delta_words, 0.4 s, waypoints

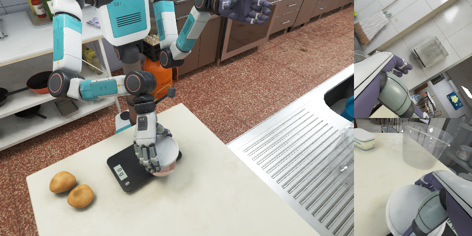R -41 547 368, 41 91 -8, -27 3 -96, 93, tips 15 -17 119, 21 109 116, 3 109 121, -13 111 116, -28 103 97. L 197 215 626, -9 -17 -98, -100 1 9, 93, tips 15 10 122, 21 -103 119, 4 -105 123, -13 -106 119, -28 -102 98. Camera 672, 0 73 68, 100 0 0

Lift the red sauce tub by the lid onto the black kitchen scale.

R left 43 down 5 away 43 tipaway 0t498523504i497487504m503488502r501494502l500500500 L right 0 tipaway 0
